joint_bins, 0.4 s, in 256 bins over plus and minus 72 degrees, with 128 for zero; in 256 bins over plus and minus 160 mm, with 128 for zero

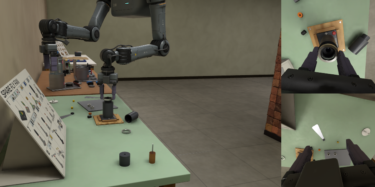R joints 29 -15 -24 68 0 -100 28, 541 22 259, 0 0 -100, 0 -100 0, 94. L joints -15 -1 8 104 -26 -89 65, 334 257 126, 0 0 -100, -74 68 0, 50. Torso joints 625. Base. Camera 960 1319 438, -60 -76 -23, -79 61 3

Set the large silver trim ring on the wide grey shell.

128 128 128 128 128 128 128 255 128 130 126 124 129 132 129 109 128 128 128 128
